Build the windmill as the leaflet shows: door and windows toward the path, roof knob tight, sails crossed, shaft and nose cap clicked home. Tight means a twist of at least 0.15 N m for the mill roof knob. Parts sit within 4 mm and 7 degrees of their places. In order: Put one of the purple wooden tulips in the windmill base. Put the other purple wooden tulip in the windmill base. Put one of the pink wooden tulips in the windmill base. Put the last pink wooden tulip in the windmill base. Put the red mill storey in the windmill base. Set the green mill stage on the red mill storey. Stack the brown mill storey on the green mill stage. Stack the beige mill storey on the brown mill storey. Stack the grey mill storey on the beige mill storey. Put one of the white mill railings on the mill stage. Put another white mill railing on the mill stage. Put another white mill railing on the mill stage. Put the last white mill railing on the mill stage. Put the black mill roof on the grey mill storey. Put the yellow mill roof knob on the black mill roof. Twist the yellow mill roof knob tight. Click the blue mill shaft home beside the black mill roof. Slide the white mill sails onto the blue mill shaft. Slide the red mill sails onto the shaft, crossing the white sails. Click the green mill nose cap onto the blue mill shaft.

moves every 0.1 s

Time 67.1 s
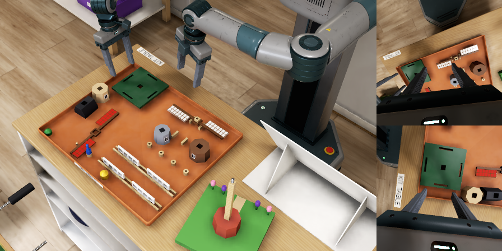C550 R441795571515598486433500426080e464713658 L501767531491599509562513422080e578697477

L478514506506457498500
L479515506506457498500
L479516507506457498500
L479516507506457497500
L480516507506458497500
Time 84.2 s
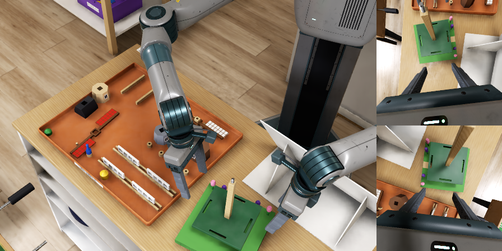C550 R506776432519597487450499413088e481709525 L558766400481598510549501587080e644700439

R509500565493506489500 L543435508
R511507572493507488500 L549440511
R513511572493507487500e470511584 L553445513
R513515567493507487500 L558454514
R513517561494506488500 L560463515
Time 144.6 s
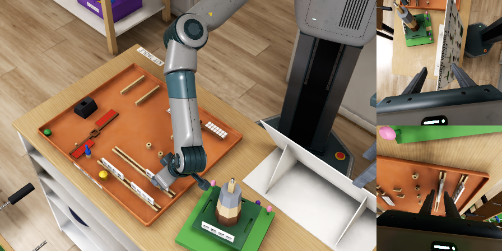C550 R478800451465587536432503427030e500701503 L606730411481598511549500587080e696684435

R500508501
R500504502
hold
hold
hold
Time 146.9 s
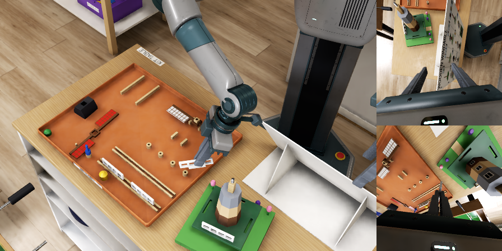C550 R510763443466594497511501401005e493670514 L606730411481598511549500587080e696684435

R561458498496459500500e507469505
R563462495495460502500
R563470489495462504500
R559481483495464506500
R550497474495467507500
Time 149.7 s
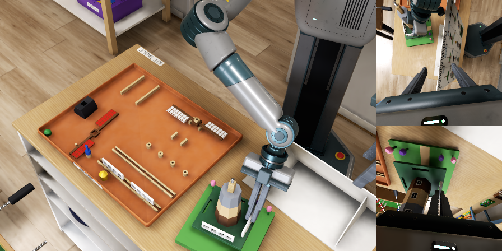C550 R543781406476587456587500451005e512684495 L606730411481598511549500587080e696684435

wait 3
R500499501
hold
hold
R500501502500499501500
R499504503
R499505503
R499505502
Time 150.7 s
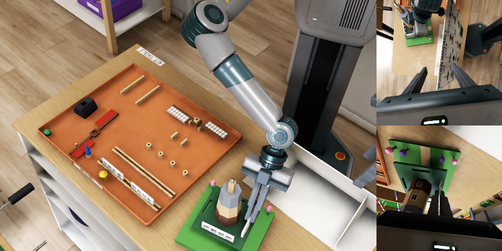C550 R543782406475586456588501452005e512685495 L606730411481598511549500587080e696684435

R500505502
R500506502
R500506502
R499506501
R499504501
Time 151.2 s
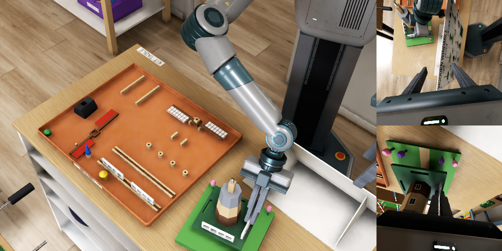C550 R543785407475586456588500452005e512687495 L606730411481598511549500587080e696684435

hold
hold
R500500501500500500515
hold
hold
hold
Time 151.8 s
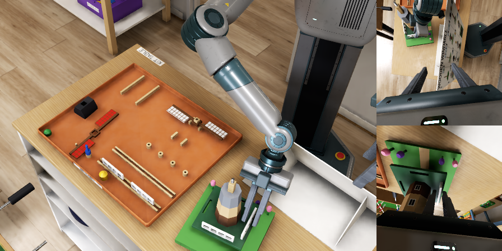C550 R543786406475586456588500452020e512687495 L606730411481598511549500587080e696684435

R500496502
R502486506
R505474511
R508460516
R509453520e495468508
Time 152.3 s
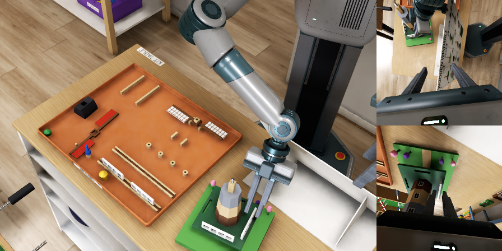C550 R545776410475586456588500452020e510682496 L606730411481598511549500587080e696684435

R509454524501500500500e495465510
R505462529503498501500
R493474540508494504500
R479485549513489508500
R460495555518484510500
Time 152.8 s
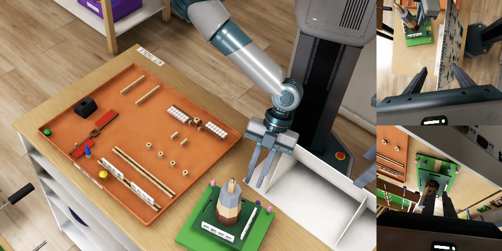C550 R543763426474589462591510460020e505668503 L606730411481598511549500587080e696684435

R447504555522481511500e472487528
R435509550524479511500e471494528
R430513544525478510500e474497526
R427515537525478508500e473509524
R426517533525478507500e472522522
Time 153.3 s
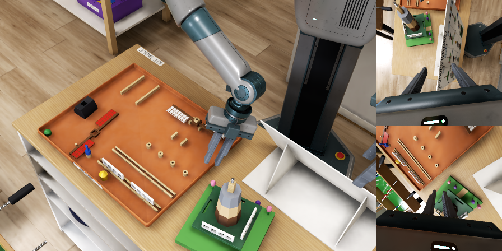C550 R514768445469594485595531499020e492665516 L606730411481598511549500587080e696684435

R425518528525478505500
R424518525525478504500e480531513
R424518521525478503500e485532509
R424519518525478502500
R424520516525478500500
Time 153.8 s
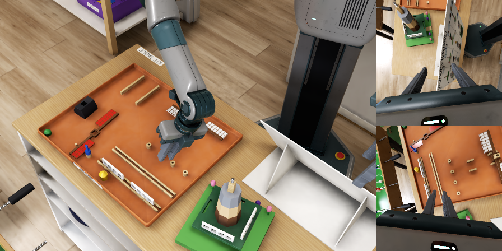C550 R481777455466593511587527542020e483677523 L606730411481598511549500587080e696684435

R425520513525478499500
R429521512524479498500e508539483
R435521511522480497500e512543480 Le496501499
R444522510518484497500
R453521509513488498500
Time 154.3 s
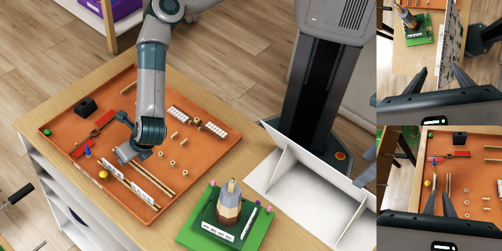C550 R451786460465588532571503570020e485693518 L606730411481598511549500587080e696684435

R466519508508493500500
R476517507503496501500
R487515505
R494512503
R498507501
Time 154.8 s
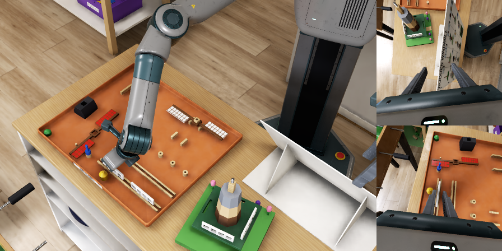C550 R442794463464587535568499573020e487701516 L606730411481598511549500587080e696684435

hold
R501499501500500500500
hold
hold
R501499501
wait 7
R502498501
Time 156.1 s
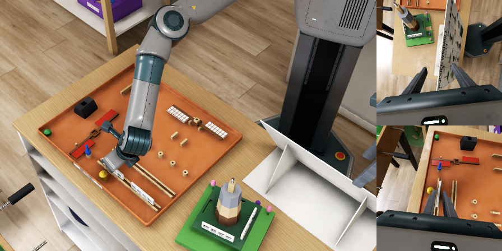C550 R442794462464587535568499573020e488702515 L606730411481598511549500587080e696684435

hold
hold
hold
R501506502
R501513502
R501517502
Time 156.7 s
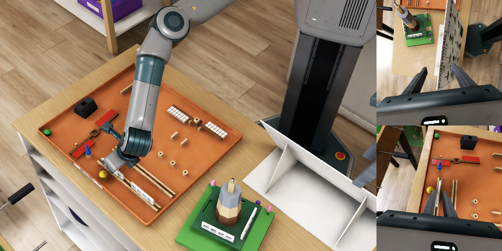C550 R443796462464587535568499573020e488703515 L606730411481598511549500587080e696684435

R500515501499500501500
R500511501
R501508501
hold
hold
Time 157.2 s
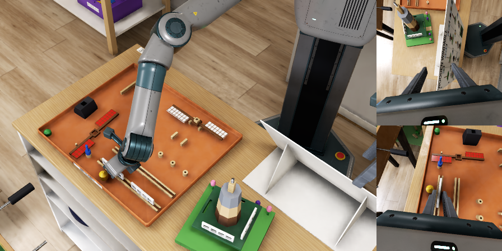C550 R442802462463587534568500573020e489707514 L606730411481598511549500587080e696684435

hold
R501499501500500500480
hold
hold
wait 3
R502491501
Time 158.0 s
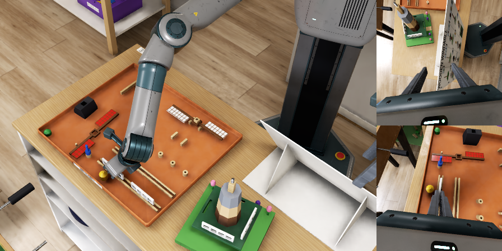C550 R442802462463587534568500573005e490707514 L606730411481598511549500587080e696684435

R505483499500498499500
R513474492499492497500
R524471484499484494500
R536469477498473491500
R545470473498465490500
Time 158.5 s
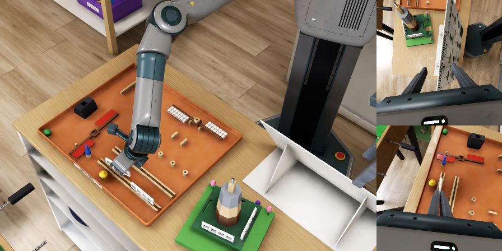C550 R449792457463589526554498584005e486698517 L606730411481598511549500587080e696684435

R550473472497461490500
R553476471497459491500
R554478471496459493500e496479507
R555480471496458495500e499481503
R556481472496458498500
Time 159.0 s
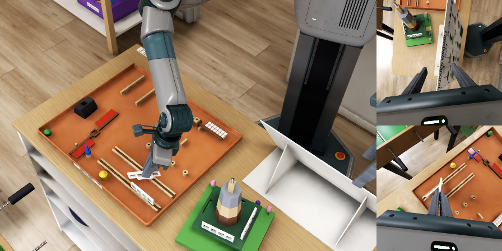C550 R470783445465594502501498600005e482686522 L606730411481598511549500587080e696684435

R557483472496458500500
R558484472495458502500
R558486472494458504500
R557488474494460506500
R554490475494463507500
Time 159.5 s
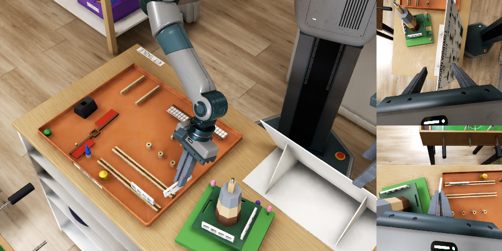C550 R497776431471591471435503576005e483681522 L606730411481598511549500587080e696684435

R549495478495468507500e511497487
R542499482495474507500e512500485
R532506487497484505500e512504485
R522510492498492502500e511510485
R512512496e508510489
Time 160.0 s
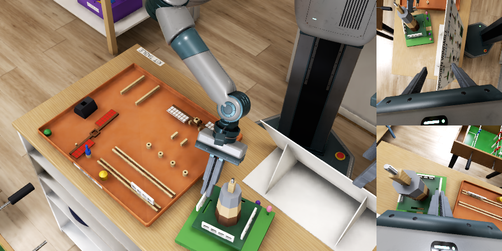C550 R514776423475587457413500549005e488681516 L606730411481598511549500587080e696684435

R505510499
R501508501
R500506501
R500504501
hold
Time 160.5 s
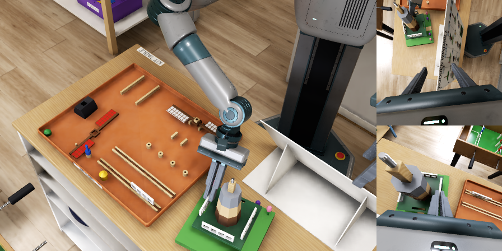C550 R515780422476587456412500548005e489683515 L606730411481598511549500587080e696684435

hold
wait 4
R500501501
R500504501
R500506501
R500505501
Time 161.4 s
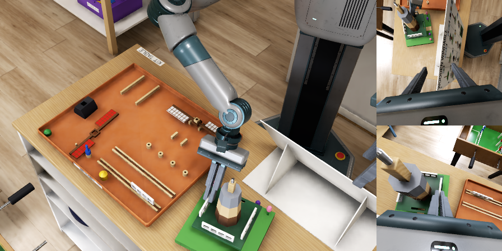C550 R515782422476587456413500548005e489684514 L606730411481598511549500587080e696684435

R500504500
R501504501
R501506501
R501506501
R500504501
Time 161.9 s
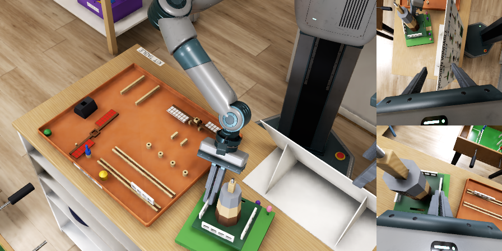C550 R515785422476587456413500548005e489686514 L606730411481598511549500587080e696684435

hold
hold
hold
R500500501501500500500
R500500501501500500515
hold
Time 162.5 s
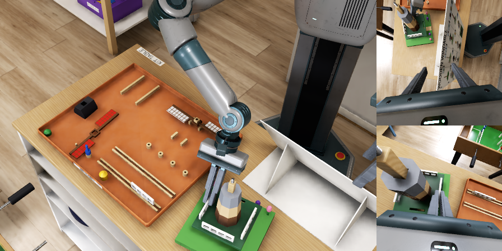C550 R515785422476587457412500548019e489687514 L606730411481598511549500587080e696684435

hold
hold
R502491504
R505479508
R507465513
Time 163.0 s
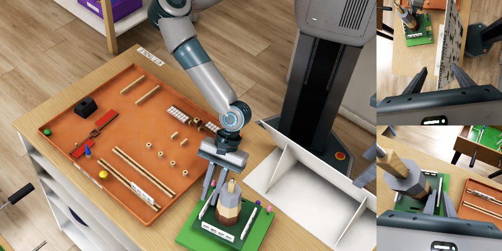C550 R516783423476587457412500548020e489685514 L606730411481598511549500587080e696684435

R509455517
R507455519500501499500
R503462517500503498500
R496474514500510495500
R490486511500520491500e496494507
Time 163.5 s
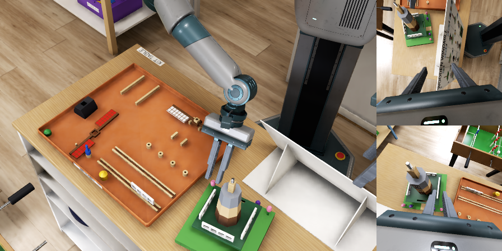C550 R518766429476587457415502552020e485675521 L606730411481598511549500587080e696684435

R486495509500529486510e496501505
R483500508499536483500e495506505
R482502508499540481500
R483504509499542481500
R483505508499543482500
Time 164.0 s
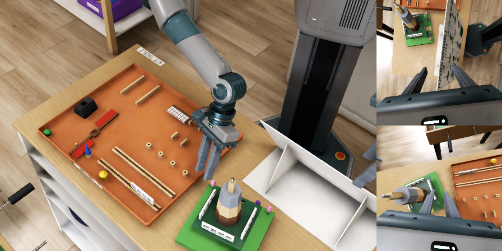C550 R511766433479593468456520587030e483677524 L606730411481598511549500587080e696684435

R483505507499543483500
R483505507499543483500
R483505507499543484500e496510503
R483506506500543485500e497508503
R483506506500543485500
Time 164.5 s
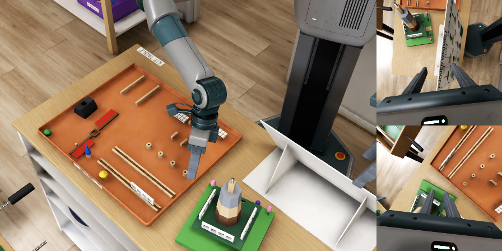C550 R503769436487597479525524594030e480681526 L606730411481598511549500587080e696683435

R484506506501543485500
R484506506501543486500
R485507505501543486500
R484507505501544487500
R484506505502544487500
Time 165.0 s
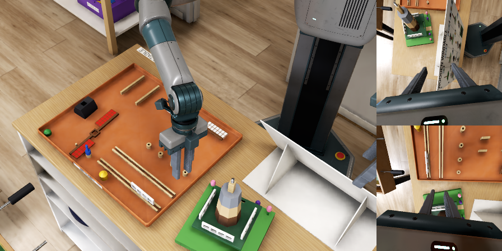C550 R496772438497599486582510557030e478686528 L606730411481598511549500587080e696684435

R485506505503544487500e499509501
R485506505503544487500e499507501
R485506504503544487500
R485507504504544488500
R485507504504544488500
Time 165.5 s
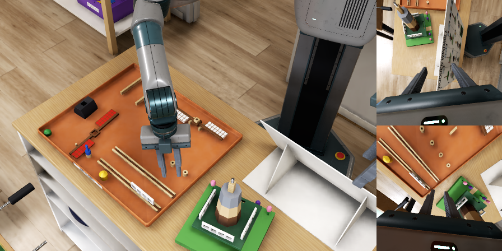C550 R489775439509599489599490492030e477690530 L606730411481598511549500587080e696684435

R485507504505544488500
R485507503505544487500
R485507503505543487500
R485507502506543487500
R485507502506543487500
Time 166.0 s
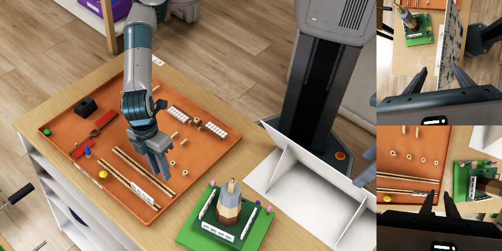C550 R483779440520597487573476436030e475694533 L606730411481598511549500587080e696684435

R486508503507544487500
R486508503507543487500
R486507502507543486500e499510501
R486508502508543485500e500510502
R485508501508543485500e500511500
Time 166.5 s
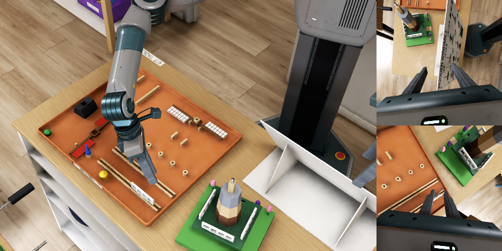C550 R475783441531593480505477403030e474698535 L606730411481598511549500587080e696684435

R485509502508542485500e499512502
R486508501508540485500
R488509502507537486500
R490508501506532487500
R491510501505525490500
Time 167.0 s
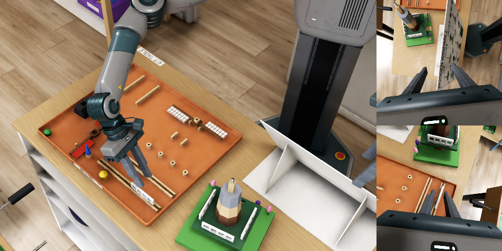C550 R469787441537588470445494417030e472703539 L606730411481598511549500587080e696684435

R491514502504517493500
R493516501502509496500
R496515501
R499510501500501500500
R501505501
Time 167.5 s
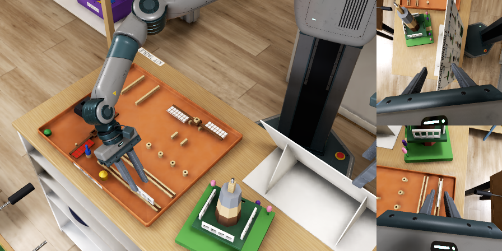C550 R466794441538586467433502426030e473708538 L606730411481598511549500587080e696684435

hold
hold
hold
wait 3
R497504500499500501500
R494510499
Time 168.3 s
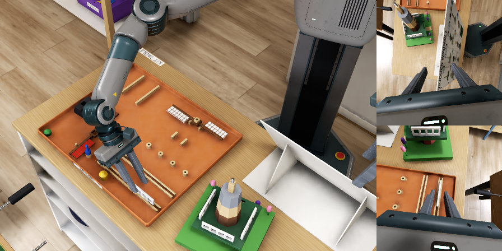C550 R465795441537587467433500426030e474708538 L606730411481598511549500587080e696684435

R494515499499500501500
R498516499499500501500
R500513500
R502509501
hold
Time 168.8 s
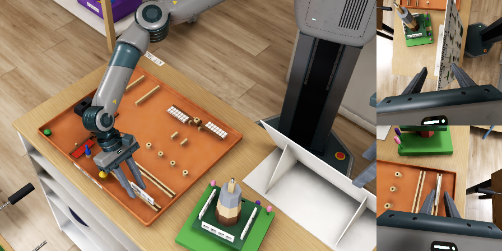C550 R463802441537587466433499426030e475713535 L606730411481598511549500587080e696684435

hold
R501499501
R501499501500501500470
hold
hold
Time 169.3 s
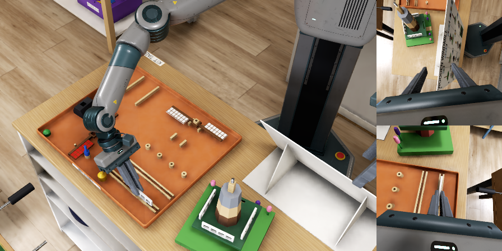C550 R463802441536587466432500427005e475713535 L606730411481598511549500587080e696684435

hold
hold
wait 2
R502491500
R506483501
R516475504500498500500
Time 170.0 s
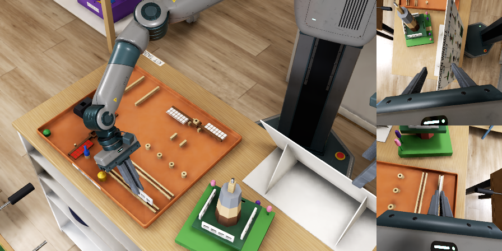C550 R464799441536587466432499427005e475712536 L606730411481598511549500587080e696684435

R528471509499497499500
R545468513499495498500
R558466515499494497500
R568467513499493496500
R572468509499493495500e496479508
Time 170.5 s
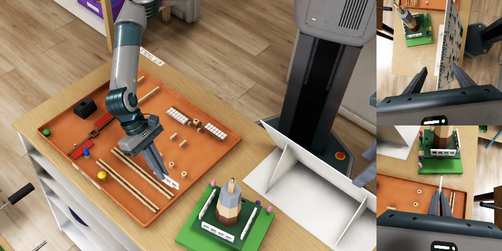C550 R486786445541585467438500422005e468701547 L606730411481598511549500587080e696684435

R574470503498493495500
R574471497498493496500
R572474489498493496500
R569476481499493496500
R562482473498493496500
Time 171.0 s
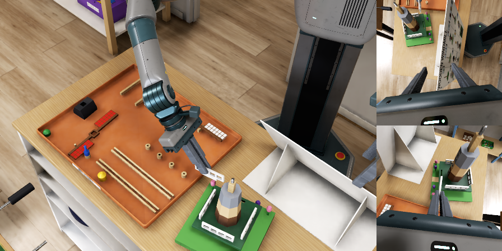C550 R517774441549582470446501416005e470693544 L606730411481598511549500587080e696683434

R554490470498494496500
R544499471498496497500
R535506474499497498500
R526511481499498499500
R518512487
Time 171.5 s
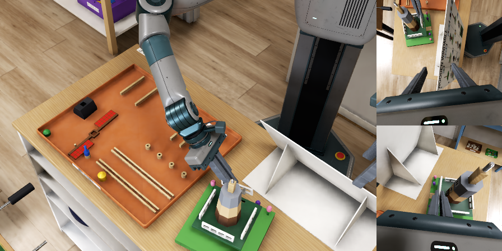C550 R534776429554579472452502412005e478696529 L606730411481598511549500587080e696683434

R511511494
R505508498
R502507500
R501506501
R500504501
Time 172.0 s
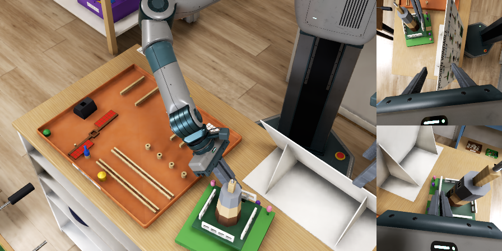C550 R536780428554579471452501413005e480699526 L606730411481598511549500587080e696683434

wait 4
R501499501
hold
hold
R502502501
R502504501
R502505501499501499500
